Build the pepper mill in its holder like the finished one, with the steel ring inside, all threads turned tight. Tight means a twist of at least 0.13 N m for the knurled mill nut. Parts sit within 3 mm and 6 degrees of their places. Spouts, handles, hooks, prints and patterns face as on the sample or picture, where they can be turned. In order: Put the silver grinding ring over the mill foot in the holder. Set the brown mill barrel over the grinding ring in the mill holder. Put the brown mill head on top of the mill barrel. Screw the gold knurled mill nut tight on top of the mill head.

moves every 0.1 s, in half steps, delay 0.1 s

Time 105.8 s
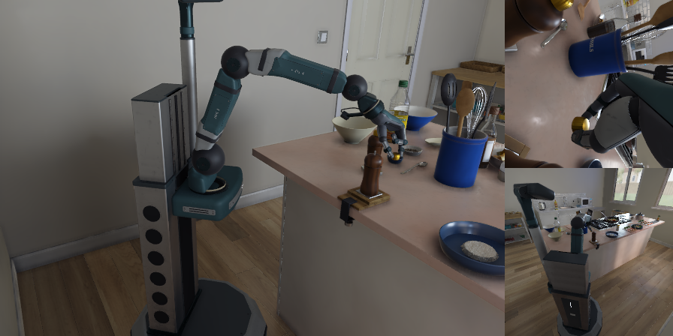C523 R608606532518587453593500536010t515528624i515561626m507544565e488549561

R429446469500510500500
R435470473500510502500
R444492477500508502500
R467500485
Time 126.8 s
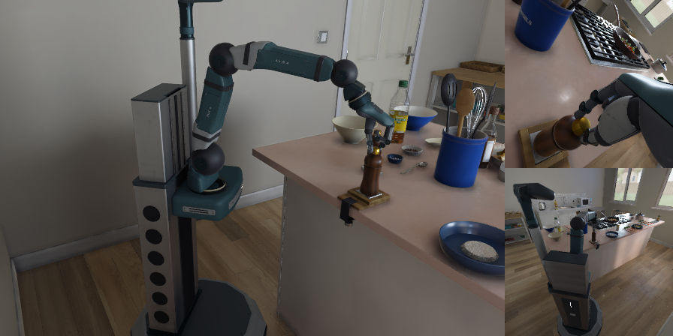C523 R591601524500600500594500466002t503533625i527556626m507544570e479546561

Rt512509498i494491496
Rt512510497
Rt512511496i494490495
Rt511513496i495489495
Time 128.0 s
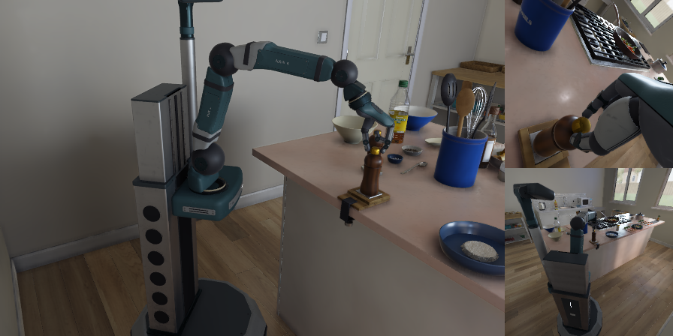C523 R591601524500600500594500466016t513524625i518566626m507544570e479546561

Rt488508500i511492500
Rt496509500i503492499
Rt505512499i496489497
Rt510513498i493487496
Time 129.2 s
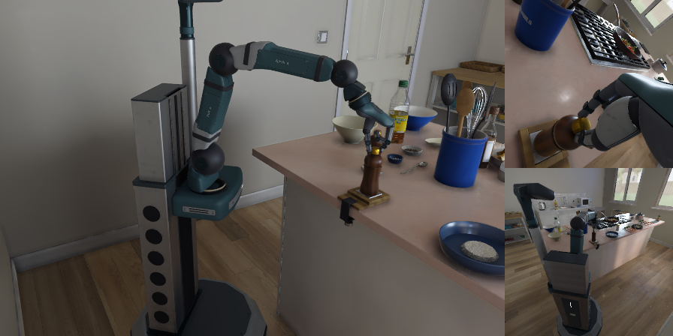C523 R591601524500600500594500466009t511529625i521561626m507544570e479546561

Ri498487496
Rt502500499i498500499
Rt500496499i499503499
Rt499495500i499504500
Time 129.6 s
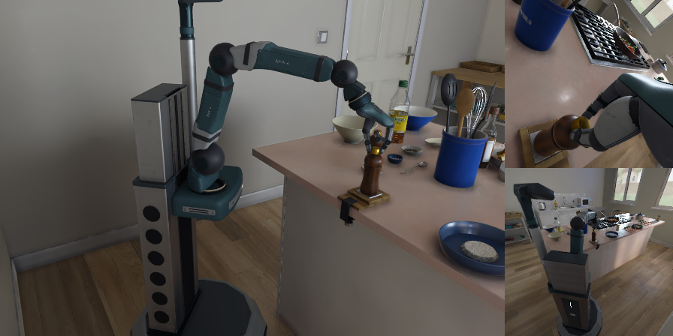C523 R591601524500600500594500466012t517527625i515563626m507544570e479546561

R500500500t496497500i502503500
Rt490500500i508500500
Rt486504500i514496500
Rt486507500i514493500
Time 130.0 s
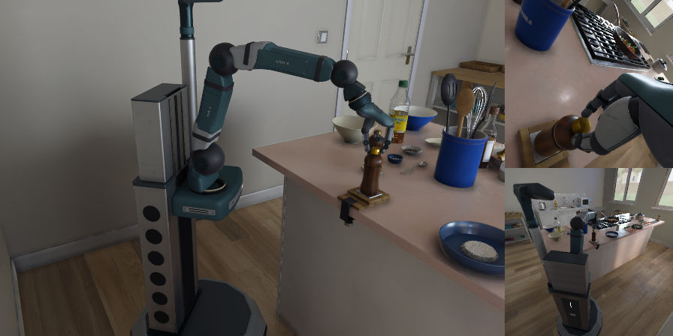C523 R591601524500600500594500466015t510525625i520565626m507544570e479546561

Rt493508500i507492500
Rt502511499i499490498
Rt509513499i493487497
Rt510512498i493488496
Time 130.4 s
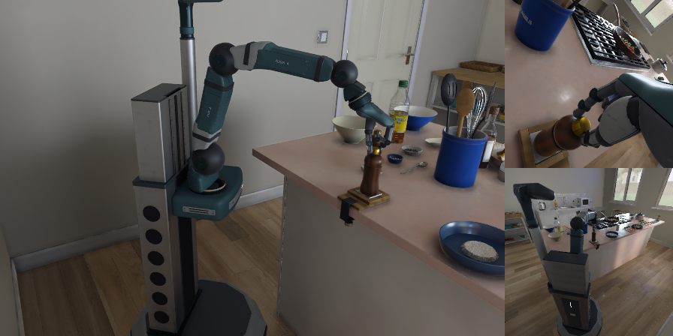C523 R591601524500600500594500466001t502534625i529555625m507544570e479546561

Rt511508499i494491497
hold
Rt511508498i494492496
Rt512509497i494491495
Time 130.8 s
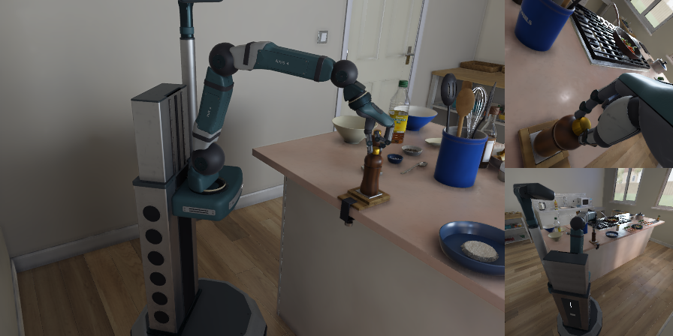C523 R591601524500600500594500466003t505532625i527557626m507544570e479546561

Rt512510497i494491496
Rt511512496i494490495
Rt510513496i495489496
Rt509514496
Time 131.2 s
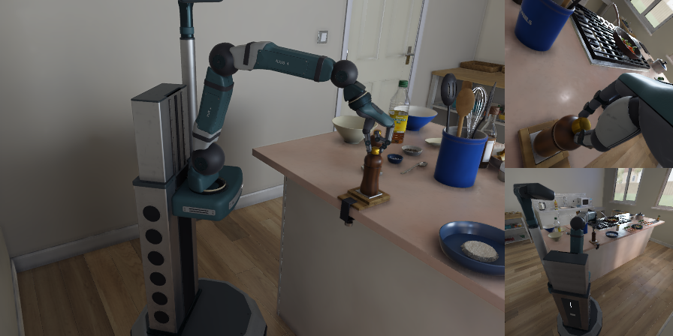C523 R591601524500600500594500466009t512529625i519561626m507544570e479546561

hold
Rt502498500i498502500
Rt501495500i498505500
Rt499496500i500504500
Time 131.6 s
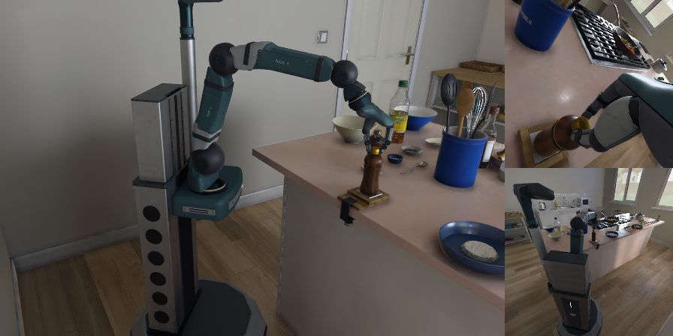C523 R591601524500600500594500466013t516526625i515564626m507544570e479546561

Rt493498500i506502500
Rt487503500i512498500
Rt485507500i514494500
Rt490508499i510492499
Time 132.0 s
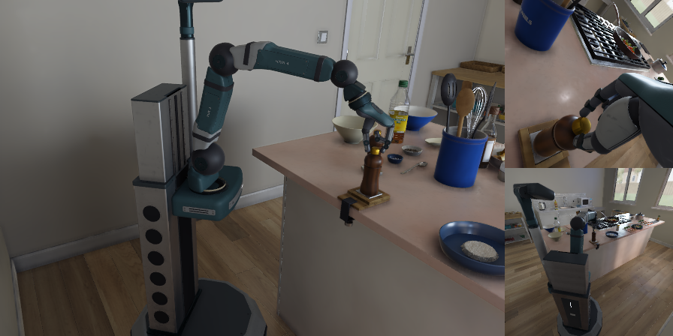C523 R591601524500600500594500466014t507526625i524565626m507544570e479546561

Rt498509499i502491499
Rt506512499i495488498
Rt510513498i492487496
Rt512508500i494491497
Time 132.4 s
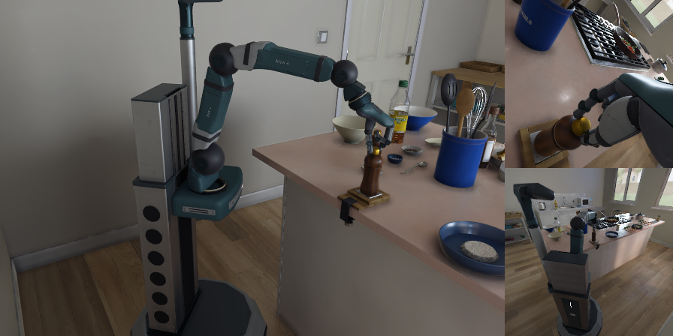C523 R591601524500600500594500466002t502534625i529556626m507544570e479546561

Rt511508499
Rt512508498i495491496
Rt512509497i494491495
Rt512510497i493490495
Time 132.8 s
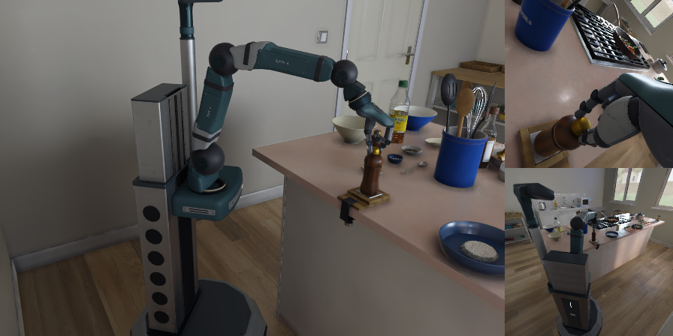C523 R591601524500600500594500466005t505532625i526558626m507544570e479546561

Rt512511497i494489496
Rt511513496i495488495
Rt510514496i496487496
hold
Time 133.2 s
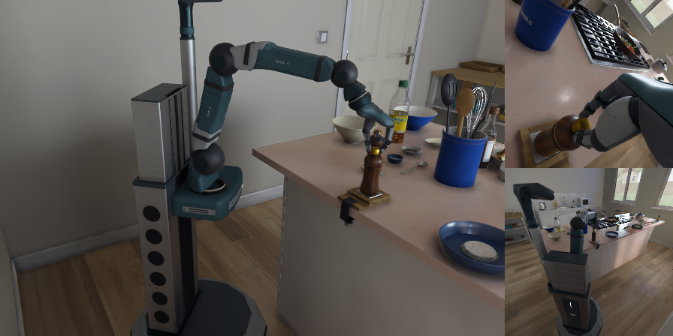C523 R591601524500600500594500466010t515528625i517562626m507544570e479546561

Rt502500500i498501500
Rt500497499i499504499
Rt499496499
Rt495497499i504503499
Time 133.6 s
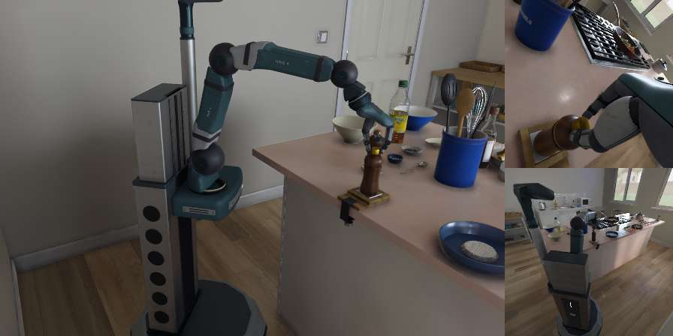C523 R591601524500600500594500466014t517526624i515565625m507544570e479546561

Rt489500500i510500500
Rt485505500i514495500
Rt486508500i512493500
Rt494509500i505492500
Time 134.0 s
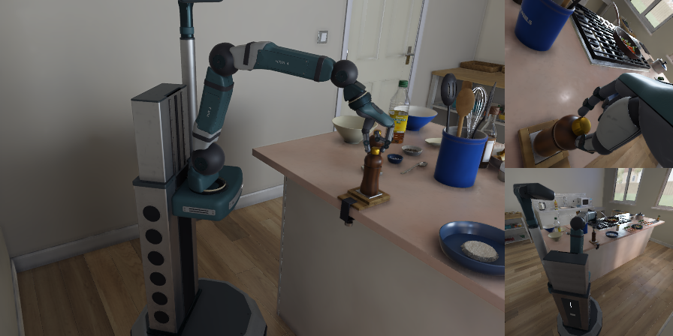C523 R591601524500600500594500466012t504527625i527563626m507544570e479546561

Rt503511500i497490499
Rt510513499i493487497
Rt512508499
Ri495491497
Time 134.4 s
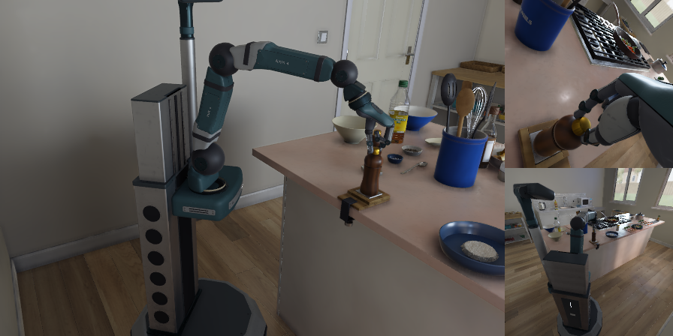C523 R591601524500600500594500466000t502534625i528556626m507544570e479546561

Ri495491496
Rt511509498i494491496
Rt511510497i494491495
Rt512510497i494490496
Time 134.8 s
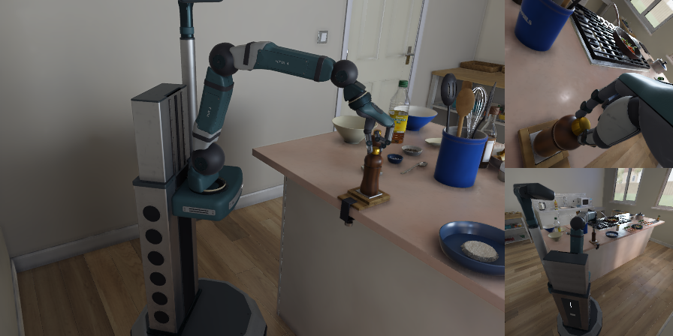C523 R591601524500600500594500466005t506531625i525558626m507544570e479546561

Rt511512496i494489495
Rt510513496i495488496
Rt509514496i497488496
Rt504500499i498501500
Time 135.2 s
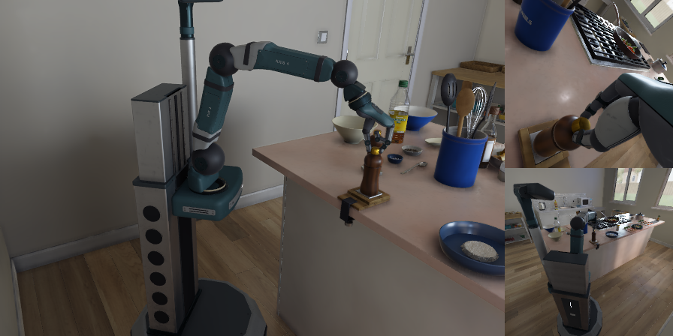C523 R591601524500600500594500466009t514528625i516561626m507544570e479546561

Rt501497500i499503500
Rt500496500i499505500
Rt498497500i501504500
Rt492499500i507501500
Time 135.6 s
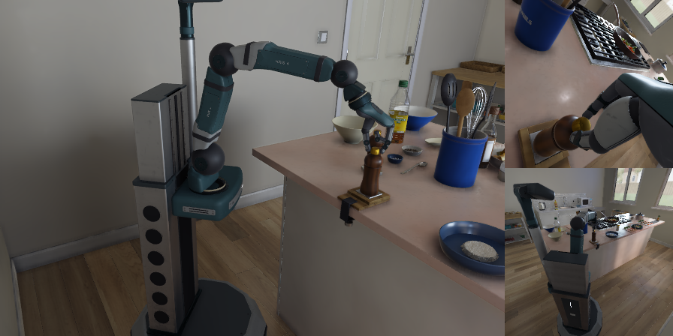C523 R591601524500600500594500466015t516525625i515566626m507544570e479546561

Rt486503500i513497500
Rt485507500i514493500
Rt491508499i509492499
Rt501510499i501490498
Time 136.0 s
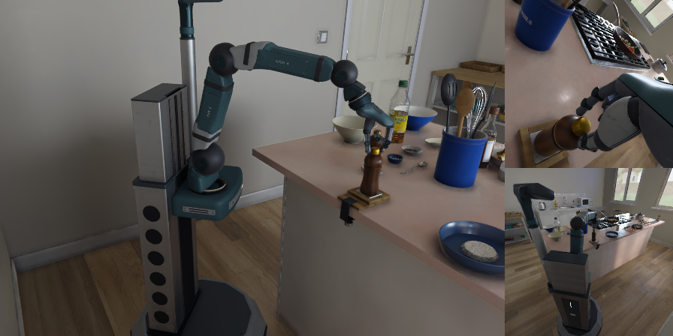C523 R591601524500600500594500466008t500530625i530560626m507544570e479546561

Rt508512499i494488497
Rt510513498i492487496
Rt511508499i494491497
Rt511508499
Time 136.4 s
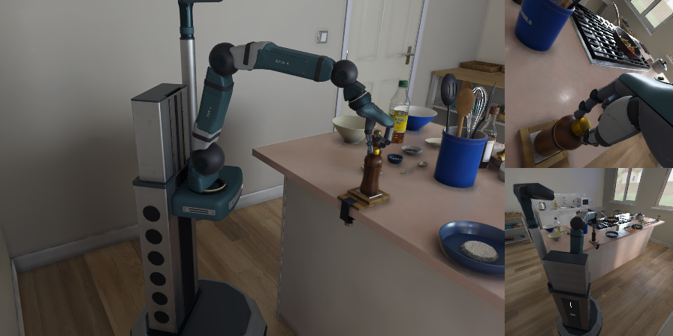C523 R591601524500600500594500466002t503534625i527556626m507544570e479546561

Rt512508498i495491496
Rt512509498i494491496
Rt512510497i493491495
Rt512511497i493490496
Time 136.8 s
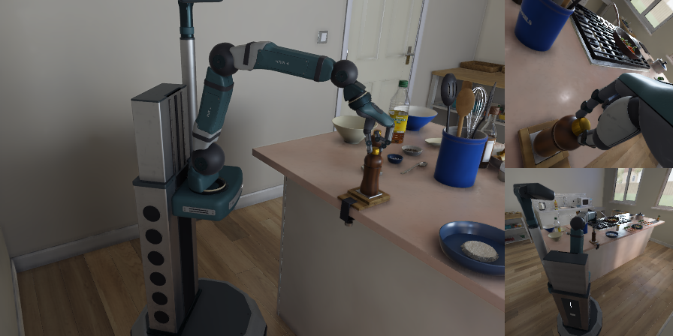C523 R591601524500600500594500466006t506531625i524559626m507544570e479546561

Rt512513496
Ri497487496
Rt508515496
Rt503499499i498501499
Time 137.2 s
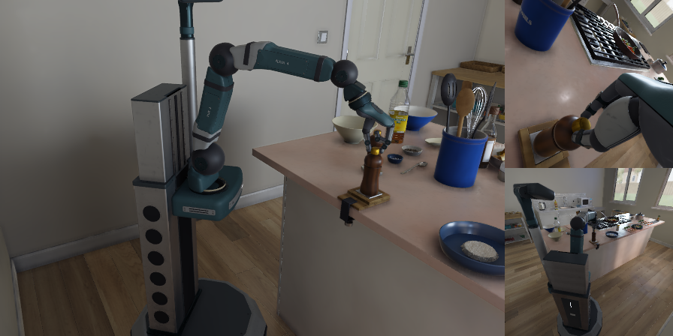C523 R591601524500600500594500466010t515528625i516562626m507544570e479546561

Rt501496499i499504499
Rt499496499
Rt494498500i505502500
Rt488502500i511499500
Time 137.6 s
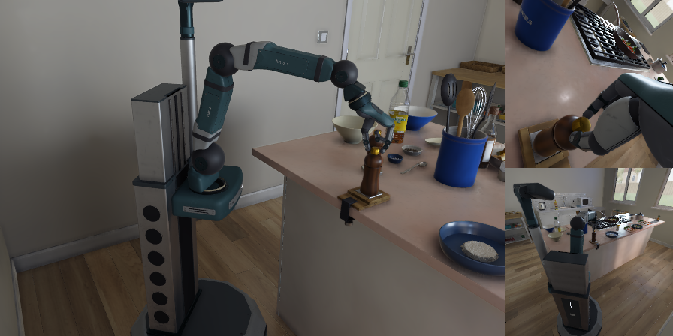C523 R591601524500600500594500466016t515524624i516566625m507544570e479546561

Rt484506500i514495500
Rt488508500i511492500
Rt497509500i504491500
Rt505511499i496489498
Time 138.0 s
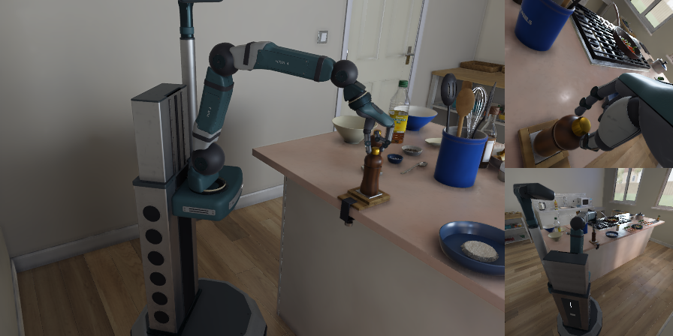C523 R591601524500600500594500466007t500530625i530560626m507544570e479546561

Rt510513498i492487496
Rt511508500i494491497
R500500500t511507500
Rt511508499i495491497
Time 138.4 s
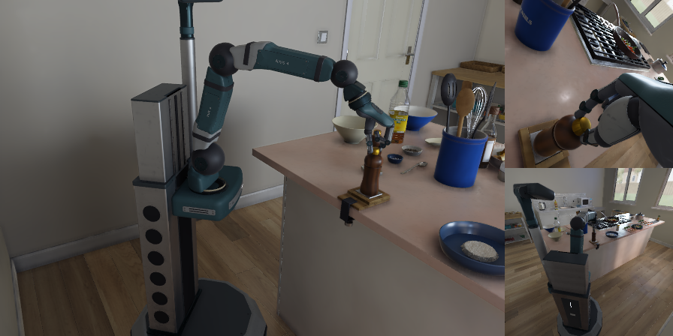C523 R591601524500600500594500466003t504533625i527556626m507544570e479546561

Rt511509498i494491496
Rt511510497i493490495
Rt511511496i494490495
Rt511512496i495489496
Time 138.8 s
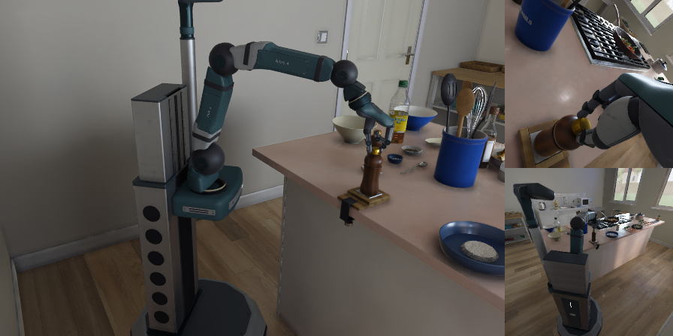C523 R591601524500600500594500466007t508530625i522560626m507544570e479546561

Rt510513496i497488496
hold
Rt503500500i498501500
Rt501497500i498504500
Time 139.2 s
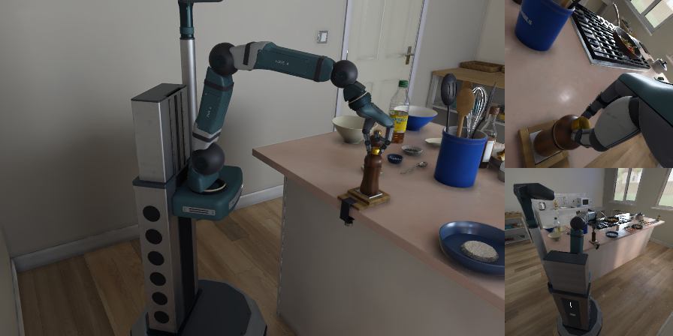C523 R591602524500600500594500466009t516529625i516561626m507544570e479546561

Rt501495500i499505500
Rt497497499i502503499
Rt491499499i509500499
Rt485504500i513496500
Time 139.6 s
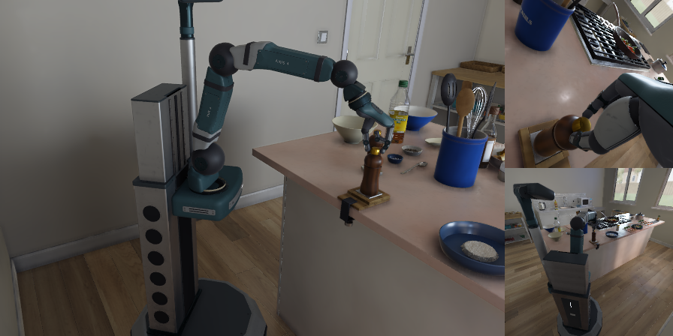C523 R591602524500600500594500466016t515525625i517566626m507544570e479546561

Rt485507500i513493500
Rt493509500i507492500
Rt502511499i499490498
Rt509513499i493487497
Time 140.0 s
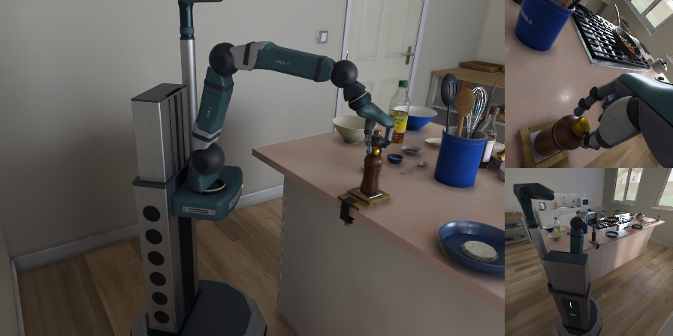C523 R591602524500600500594500466005t500532625i531558626m507544570e479546561

Rt510512498i493488496
Rt511508499i495491497
Rt511508499i495491497
Rt512508498i494491496
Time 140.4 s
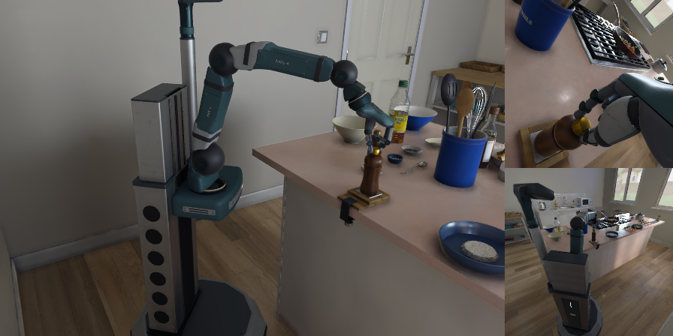C523 R591601524500600500594500466002t503533625i528556626m507544570e479546561

Rt512509498i493491496
Rt512510497
Rt512512496i494490495
Rt511513496
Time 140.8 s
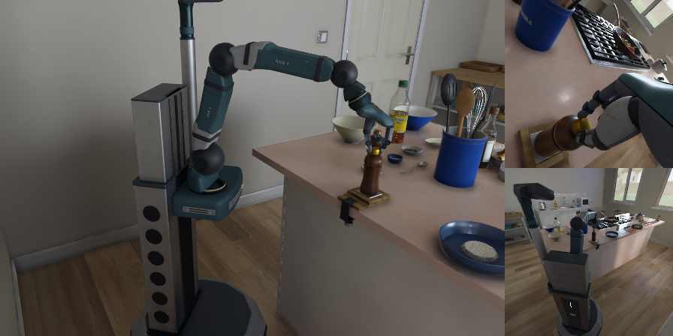C523 R591601524500600500594500466008t510529625i521560626m507544570e479546561

Rt510514496i497488496
Ri499487496
Rt503498499i498502500
Rt501496500i498504500
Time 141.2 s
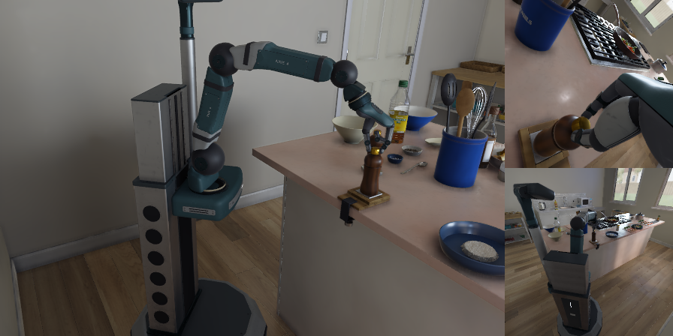C523 R591602524500600500594500466010t516528625i516562626m507544570e479546561

Rt499496500i500504500
Rt493498500i506502500
Rt487502500i512498500
Rt485507500i514494500
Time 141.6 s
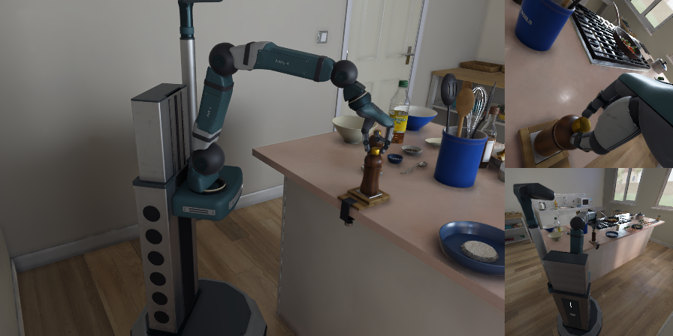C523 R591602524500600500594500466016t510525625i521566626m507544570e479546561

Rt490508499i510492499
Rt498510499i502491498
Rt506512499i495488497
Rt510513499i493487497
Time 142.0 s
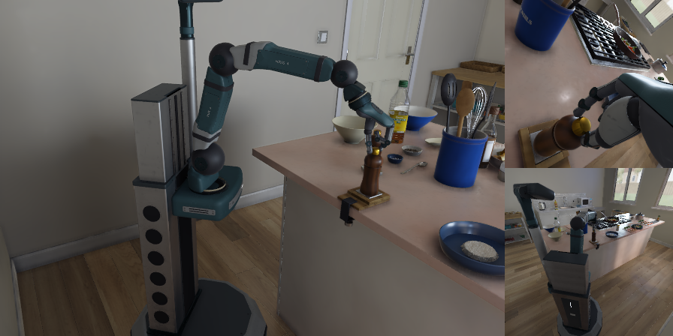C523 R591602524500600500594500466003t501533624i530557625m507544570e479546561

Rt511508500i494491498
Rt511508499i494491497
Rt511508498i494491496
Rt511510497i494491495
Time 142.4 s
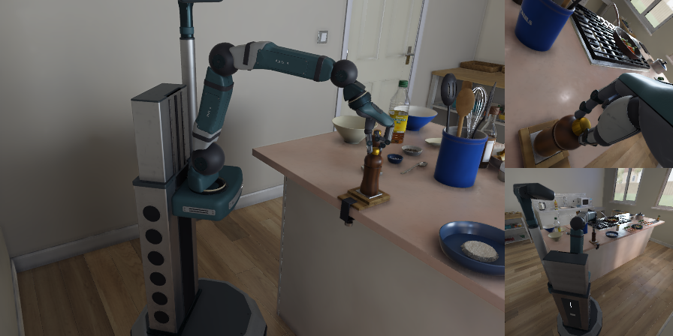C523 R591601524500600500594500466004t504532625i526557626m507544570e479546561

Rt512511497i494490495
Rt511512496i494490495
Rt511513496i495488496
Rt509514496
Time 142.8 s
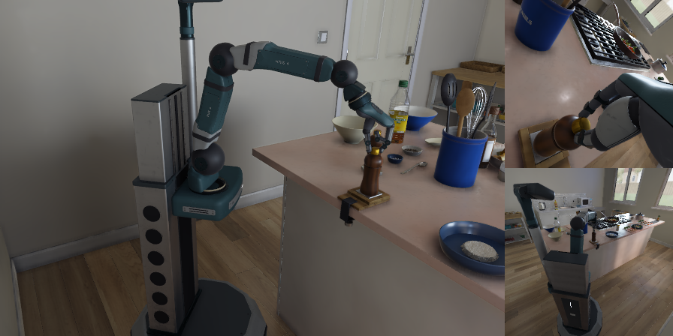C523 R591602524500600500594500466009t513528625i518561626m507544570e479546561

Ri499487496
Rt501499500i498501500
Rt500496500i499504500
Rt499496499i499505499
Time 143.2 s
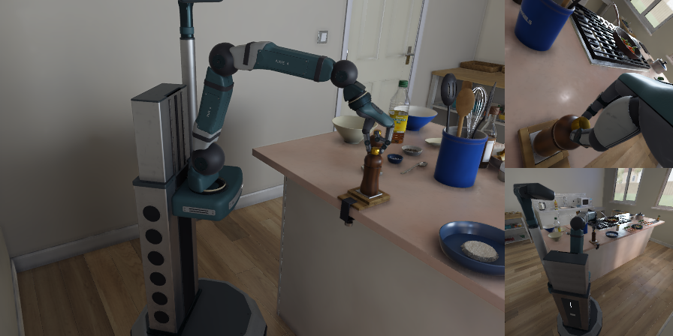C523 R591601524500600500594500466011t517527625i515563626m507544570e479546561

Rt496497499i504503499
Rt489500500i510500500
Rt485505500i514495500
Rt486508500i512493500
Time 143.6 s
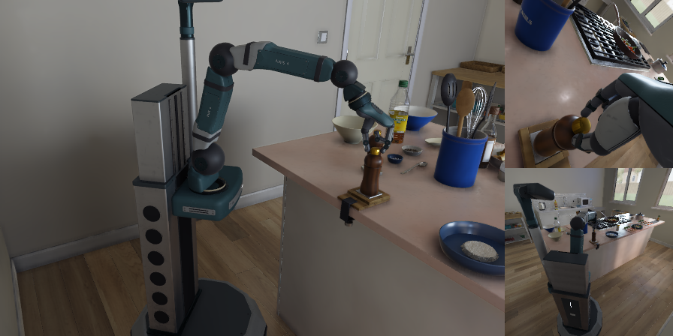C523 R591602524500600500594500466016t509525625i522566626m507544570e479546561

Rt494509500i505492500
Rt504511499i498489498
Rt510513499i493487497
Rt512508499
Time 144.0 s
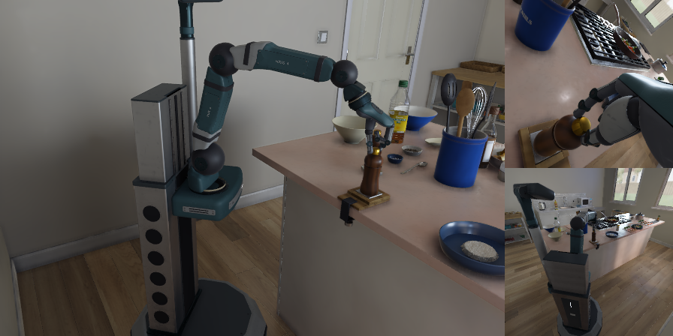C523 R591602524500600500594500466001t502534625i529556625m507544570e479546561

Ri494491497
Rt511507498i494491496
Rt511509498i494491496
Rt511510497i494491495
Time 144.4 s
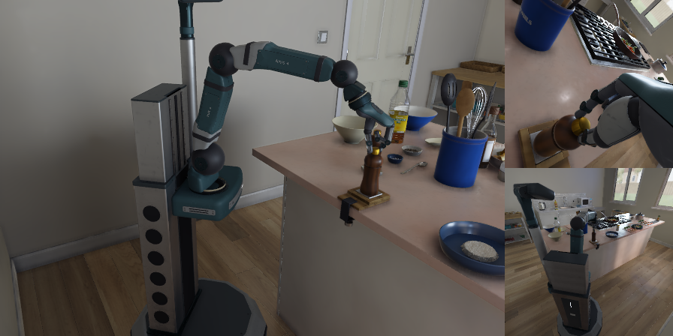C523 R591601524500600500594500466005t506531625i526557626m507544570e479546561

Rt511511497i494490496
Rt511512496i495489495
Rt510513496i496488496
Rt509514496
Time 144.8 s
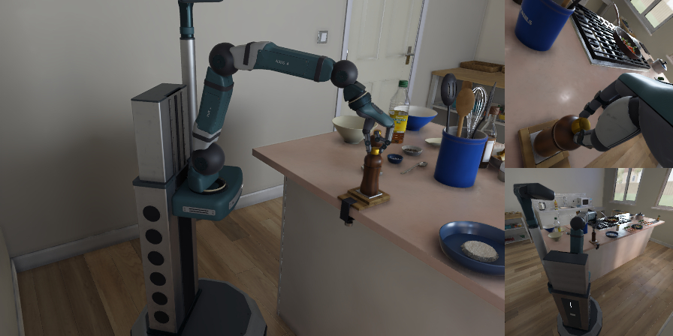C523 R591602524500600500594500466009t513528625i518561626m507544570e479546561

Rt503501499i497501500
Rt501498500i498503500
Rt501496500i499505500
Rt498497500i501503500
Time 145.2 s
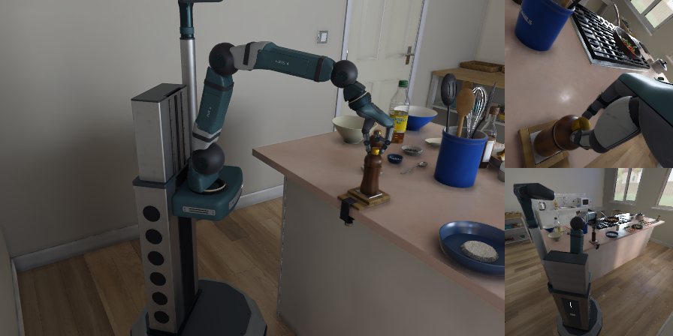C523 R591601524500600500594500466013t516526625i515564626m507544570e479546561

Rt492499500i507501500
Rt486503500i512497500
Rt485507500i514493500
Rt491508499i509492499
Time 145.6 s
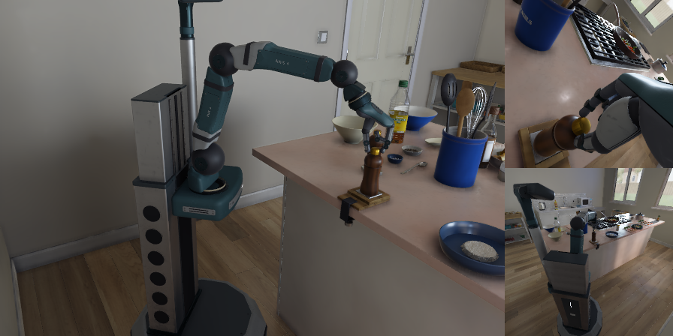C523 R591601524500600500594500466014t506526625i525564626m507544570e479546561

Rt501510499i501491498
Rt508512499i494488497
Rt511513498i493487496
Rt511508499i494491497
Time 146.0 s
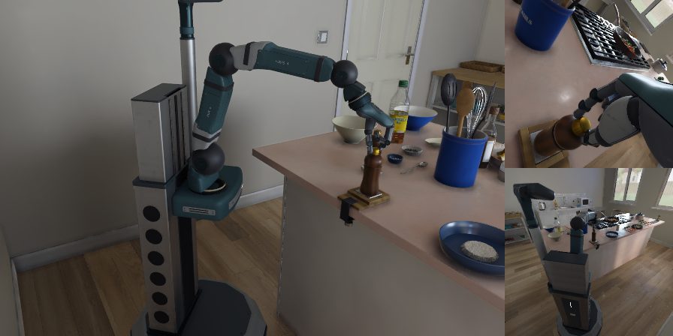C523 R591601524500600500594500466002t502534625i528556626m507544570e479546561

Rt511508499
Rt512508498i494491496
Ri494490496
Rt512511497i493490496
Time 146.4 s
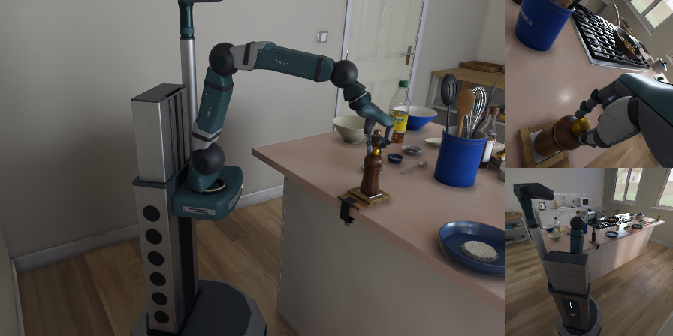C523 R591601524500600500594500466005t506531625i526558626m507544570e479546561

Rt512512496i494489495
Ri495489495
Rt509514496i497487496
hold
